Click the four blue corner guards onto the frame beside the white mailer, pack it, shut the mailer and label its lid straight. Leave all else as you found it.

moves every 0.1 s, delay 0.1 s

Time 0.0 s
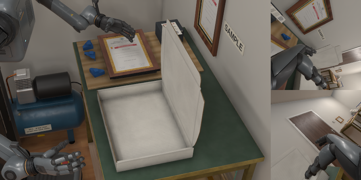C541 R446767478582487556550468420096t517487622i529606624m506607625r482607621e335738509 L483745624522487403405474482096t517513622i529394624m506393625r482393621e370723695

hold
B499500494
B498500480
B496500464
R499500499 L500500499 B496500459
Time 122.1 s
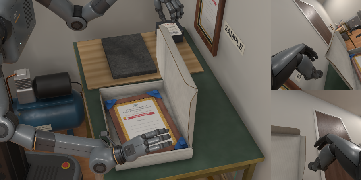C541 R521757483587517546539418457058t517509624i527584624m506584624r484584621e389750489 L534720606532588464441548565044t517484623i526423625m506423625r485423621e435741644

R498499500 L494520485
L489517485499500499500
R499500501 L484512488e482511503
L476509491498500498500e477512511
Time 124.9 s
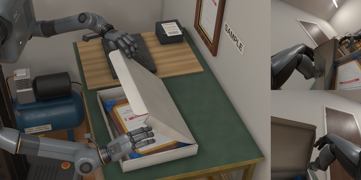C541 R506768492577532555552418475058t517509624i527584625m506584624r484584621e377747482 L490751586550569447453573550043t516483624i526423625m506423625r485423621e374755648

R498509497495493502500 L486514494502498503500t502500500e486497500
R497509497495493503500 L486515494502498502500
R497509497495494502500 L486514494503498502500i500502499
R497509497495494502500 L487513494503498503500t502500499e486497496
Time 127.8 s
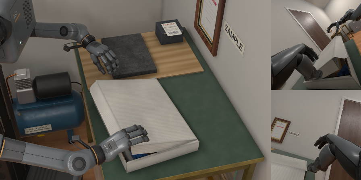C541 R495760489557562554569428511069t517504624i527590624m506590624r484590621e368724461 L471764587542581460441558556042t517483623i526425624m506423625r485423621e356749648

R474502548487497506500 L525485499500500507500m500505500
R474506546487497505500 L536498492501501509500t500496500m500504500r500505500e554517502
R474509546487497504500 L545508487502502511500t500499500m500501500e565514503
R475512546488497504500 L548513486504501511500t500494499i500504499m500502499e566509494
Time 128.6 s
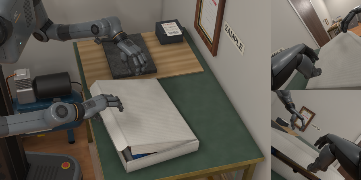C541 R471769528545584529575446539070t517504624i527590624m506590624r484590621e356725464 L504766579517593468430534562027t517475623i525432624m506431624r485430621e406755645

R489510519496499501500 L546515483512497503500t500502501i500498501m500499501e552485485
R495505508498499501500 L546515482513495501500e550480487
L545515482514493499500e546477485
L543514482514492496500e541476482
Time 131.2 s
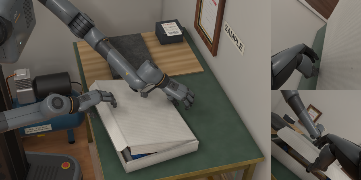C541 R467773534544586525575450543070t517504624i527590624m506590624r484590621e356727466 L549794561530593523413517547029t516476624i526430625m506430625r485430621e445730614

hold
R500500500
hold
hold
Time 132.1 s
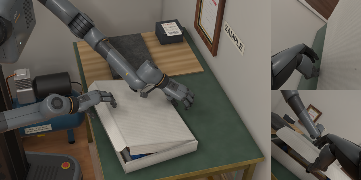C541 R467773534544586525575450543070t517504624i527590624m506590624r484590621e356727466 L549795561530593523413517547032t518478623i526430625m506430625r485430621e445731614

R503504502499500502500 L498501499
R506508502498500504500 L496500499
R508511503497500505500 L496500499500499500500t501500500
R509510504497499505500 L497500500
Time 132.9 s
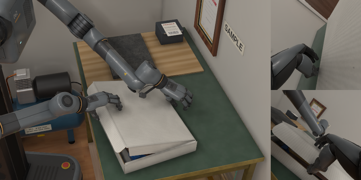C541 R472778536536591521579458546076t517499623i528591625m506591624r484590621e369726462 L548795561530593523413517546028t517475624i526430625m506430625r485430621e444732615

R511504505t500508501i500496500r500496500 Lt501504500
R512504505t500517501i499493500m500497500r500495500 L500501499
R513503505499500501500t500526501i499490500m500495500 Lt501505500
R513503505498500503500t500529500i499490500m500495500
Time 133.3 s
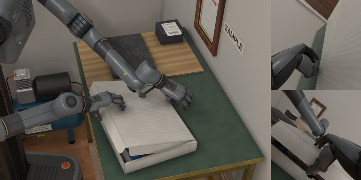C541 R476779538537590522578457545078t517495623i527589624m506591624r484586621e372729463 L548795561530592523413517547026t515473623i526430625m506430625r485430621e444732615

R514504506496501506500t501527501 Lt504508501
R514505505496501507500t501522501i500495501
R511504504496500505500t501509501i500499501m500500501 Lt505510501
R507503502497500504500t500503500i500501501m500502501
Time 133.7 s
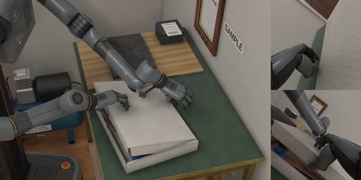C541 R480780540532593519580462546063t517506624i527585624m506587624r484585621e381727462 L548794561530593523413517547027t514474623i526430625m506430625r485430621e444731615

Lt506509501
Rt499504500i500502500m500502500 Lt506510501
Rt499504500
Ri500502500 Lt506511501
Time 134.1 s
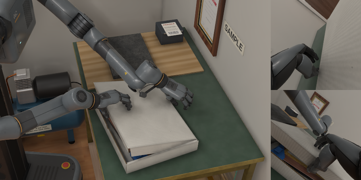C541 R481780540530594518581465547071t517500624i527586625m506589625r484585621e383726461 L548794561530593523413516547028t516474623i526430625m506430625r485430621e444731615

R502501501t499507501
Rt499509501m500499500
Rt499510501i500499500 Lt506511502
R502502500t500512501
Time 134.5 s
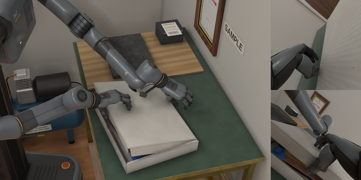C541 R481780540529594517582466547074t517498623i527588625m506589625r484585621e384726461 L548794561530593523413516547029t516476623i526430625m506430625r485430621e444731615

R502504500
R502506501
R503509501t499510501
R503512501499500501500 Lt506509500
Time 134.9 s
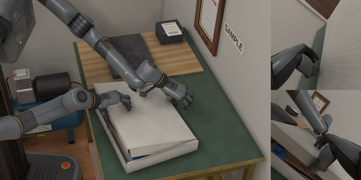C541 R481782540530594518581465547074t517498623i527587625m506589624r484585621e383728462 L548794562530593523413516547030t516477624i526430625m506430625r485430621e444731615

R502512501497500504500
R502512501495500508500t499512501
R501511500493500512500t500512501i500498500
R500510500493499512500t500511501i500500501m500501501r500501500e529482493 Lt506511500
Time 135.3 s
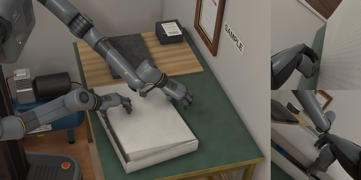C541 R481786540522597513584474548077t517495623i527588624m506591624r484585621e388726461 L548794562530593523413516547029t517475624i526430625m506430625r485430621e444731615

R499508499495499509500t500504501i500505501m500506501r499509501e521486495
R499505499t500497500i501513500m500511501r499514500e512493498
R499503500498500503500t499495500i501514499m500512501r498517500e507496499 Lt506511501
R498502499t499496500i501511498m500511500r499512499e504497499
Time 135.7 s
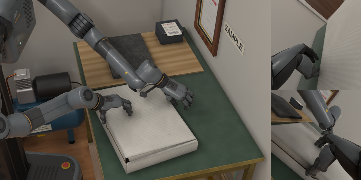C541 R480788539516598509585482549096t517489622i529601625m506601625r483599621e393722460 L548794561530593523413516547034t518481623i526430625m506430625r485430621e444731615

R498501499t500499500m500507499e501498499
R498500499i500501500m500502499r500502500e500499499 Lt504504501
R498501499500500501500t500502501i500501500m500499500e499499499 Lt504503501
R497501498i501500500m500499500r500499500 Lt503501501
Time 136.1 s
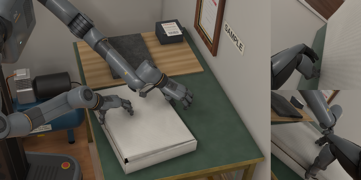C541 R479788539514599508585484549096t517487622i529605624m506606624r482605621e393721459 L548794561530593523413516547036t519483624i526430625m506430625r485430621e444732615

R497500498t500506502i500496501m500498501r500495500 Lt503499500
R497501498t500508502i500496501m500496500r500501500 Lt502498500
Rt500499500i500501500m500499500r500502500 Lt502497500
Ri500504499 Lt502497500
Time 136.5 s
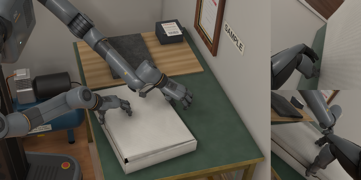C541 R478788538514599509585483549093t517493624i529601625m506604624r482605621e392721459 L548795561530593523413516547033t519480624i526430625m506430625r485430621e444732615

R499502499i500505498 Lt501498499
Lt501498499
Lt501499499
Ri500500501 Lt500499500
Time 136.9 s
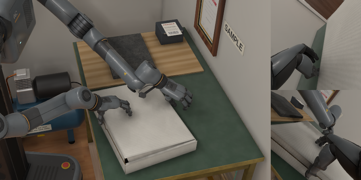C541 R477788538514599509585483549096t517489622i529606623m506605624r482605621e391721459 L547795561530593523413517547030t518477623i526430625m506430625r485430621e444732615

Rm500500501
hold
hold
R500504500 L502497500
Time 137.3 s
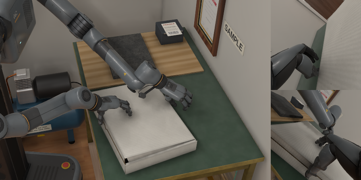C541 R477788538514599509585483549096t517489622i529604624m506606625r482605621e391721459 L547795561530593523413517547029t518476623i526430625m506430625r485430621e444732615

R500507500m500499500 L504492501t500501500
R500511499 L506483502
R500513500 L507475504t499500500
R500514500 L507472507497502501500t499500500
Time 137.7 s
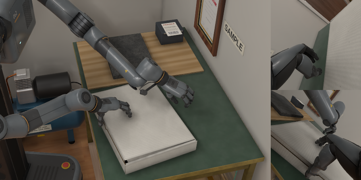C541 R477791538515599509585483549096t517489622i529604624m506606624r482605621e391723460 L549788562530593523413517547030t518477623i526430625m506430625r485430621e445731617

R500514500m500498501 L508473511494504503500t499502500i500498500m500498499r500498500
R501512500 L509480519490506505500e506498529
R501511500 L511488526486509505500m500498500
R500511500m500498501 L512492532482510504500
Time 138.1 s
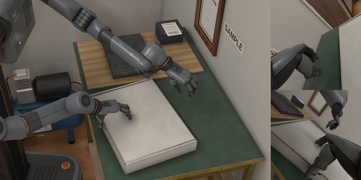C541 R477793538517598509585481549096t517489622i529604624m506606624r482605621e389725461 L552778569526596506417519552033t517478623i526428625m506428624r485428621e447731630

L512493534479509502500
R501505500m500497502 L511492536478507499500
R500499499 L509491538479504496500
R500488499i500502499m500497502 L508489541479501493500
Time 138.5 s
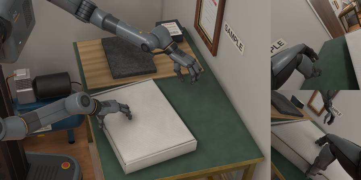C541 R477793538516598509585482549096t517488622i529604624m506606625r482605621e389725461 L556774583527592473423538552034t517478623i526428625m506428625r485428621e446730647

R500477499i500501499 L506487542479498491500
R499472496500498499500m500500499 L503487543481494489500
R498475489501495496500m500501499 L501488544483491488500
R499482481503492493500m500502499 L499490545485489488500
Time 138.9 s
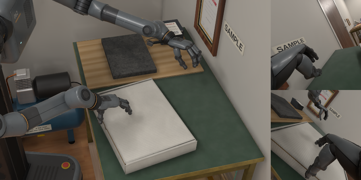C541 R477783536517598510583480552096t517488622i529601625m506604625r482605621e390716456 L559768602545575452429562532034t517479623i526428625m506428625r485428621e439731662

R500489475504490491500 L497492545486486489500
R502494473504487491500 L494495546488484489500
R504496474503485492500 L492496548491482490500
R508498475502485494500 L489499548493480492500
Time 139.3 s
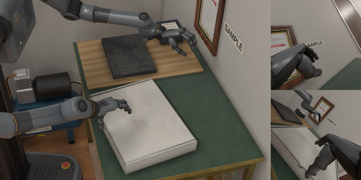C541 R478779525527594519568467565096t517488622i528601625m506605625r482605621e385705452 L558764623568557454436577503034t517479623i526428625m506428625r485428621e424742661

R511499475501484495500 L487501548495479493500
R514500475499484497500 L484503547496478495500
R516501475498484500500e532478502 L481504546497478497500e471509506
R518502476498483503500 L478505544498478498500e473504511
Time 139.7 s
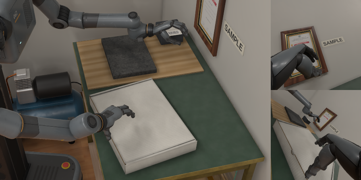C541 R484779514526593526549464580096t517488622i528601625m506605625r482605621e396694451 L551764645584549476446581478034t517479623i526428625m506428625r485428621e410749661

R519504477497484505500 L475508542498478500500e474502512
R522504479496485506500 L473509540499479503500e474501510
R522504481496487506500 L471511537500480505500e475501507
R518503485496491505500 L470512533500481506500
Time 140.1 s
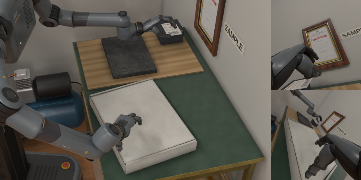C541 R493781504512596525532472591096t517488622i528601625m506605625r482605621e412693456 L539768664585552503453579460034t517479623i526428625m506428625r485428621e399750665

R513502491497494504500 L470513529500483506500
R506501496 L476510520500488505500
L484507512500493504500
L492503506501496502500
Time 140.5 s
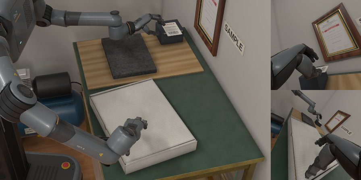C541 R496782501507597523528475593096t517488622i528601625m506605625r482605621e417694459 L529773674579559519456575451034t517479623i526428625m506428625r485428621e391750666

L498501502
L501500500500500500500
L501500499
hold
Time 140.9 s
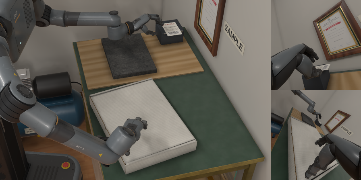C541 R496782501507597523528475593096t517488622i528601625m506605625r482605621e417694458 L528774675578559520456575451034t517479623i526428625m506428625r485428621e391750666

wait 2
L500500500t500501500i500498500m500501499
Lt500508502i501490502m500510495r500505498
Lt500520502i502479502m500524477r501518487
Lt500529499i502472499m500525463r502529468
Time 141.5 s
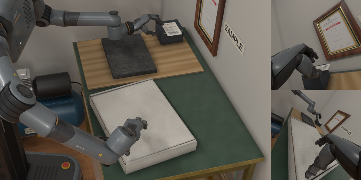C541 R496782501508597523528475593096t517488622i528601625m506605625r482605621e417694458 L528774675578559520456575451042t517487625i527417627m506440617r486435617e391750666

Lt500526497i502478497m500515463r501526455
Lm500506477r500512462
Lm500503490r500503478
Lm500501494
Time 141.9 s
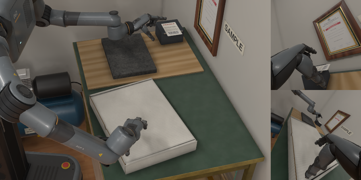C541 R496782501508597523528475593096t517488622i528601625m506605625r482605621e417694458 L528774675578559520456575451069t516512622i529396624m506456580r487460570e391750666

Li500499500m500500495r500500497
Rt505503501i501506498
Rt532521502i502517493m500508499r500503499
Rt556551491i503526486m500522495r499513496
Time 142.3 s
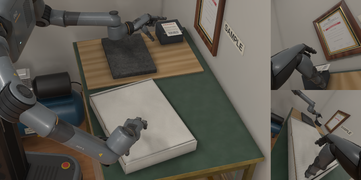C541 R496782501508597523528475593096t526493624i529606623m506607624r482605621e417694458 L528774675578559520456575451070t516513622i529396624m506456575r487460567e391750666

Rt554578471i504531479m500536487r497525488
Rt520588455i503525480m500533484r497531481
Rt487569460m500520487
Rm500513488
